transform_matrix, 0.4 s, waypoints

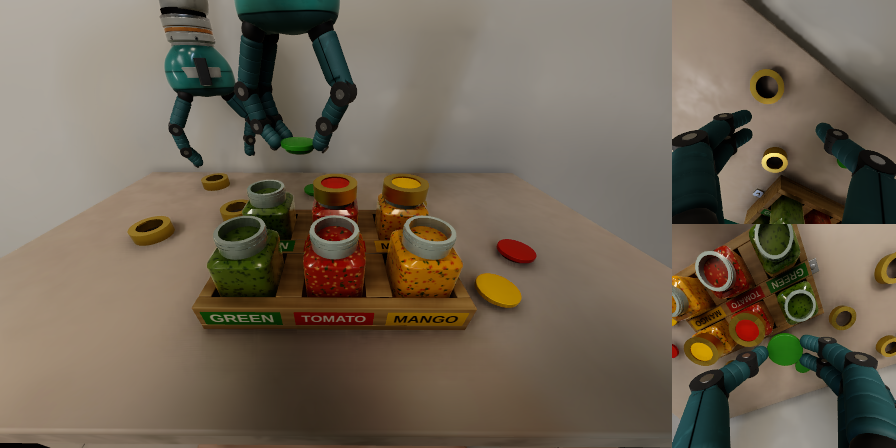R 457 41 134, 3 0 -100, 37 93 1, 34, tips 0 -26 145, 12 25 146, -12 25 147. L 596 200 73, -1 0 -100, 52 -86 0, 71, tips 0 44 145, 12 -43 146, -12 -44 147. Base. Head 0 35. Camera 196 0 195, 82 0 -57, 0 -100 0
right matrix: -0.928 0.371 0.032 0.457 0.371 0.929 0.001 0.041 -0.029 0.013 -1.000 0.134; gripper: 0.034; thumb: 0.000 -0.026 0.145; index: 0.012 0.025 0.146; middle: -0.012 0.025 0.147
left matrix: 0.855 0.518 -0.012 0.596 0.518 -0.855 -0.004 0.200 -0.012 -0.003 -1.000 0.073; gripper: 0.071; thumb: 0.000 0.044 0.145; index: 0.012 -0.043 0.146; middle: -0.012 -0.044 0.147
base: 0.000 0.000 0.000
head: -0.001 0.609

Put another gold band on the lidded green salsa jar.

right matrix: -0.928 0.371 0.030 0.441 0.371 0.929 0.003 0.072 -0.026 0.014 -1.000 0.118; gripper: 0.019; thumb: 0.000 -0.020 0.144; index: 0.012 0.021 0.145; middle: -0.012 0.021 0.146
left matrix: 0.610 0.792 -0.005 0.618 0.792 -0.610 -0.001 0.235 -0.004 -0.003 -1.000 0.053; thumb: 0.000 0.045 0.145; index: 0.012 -0.044 0.146
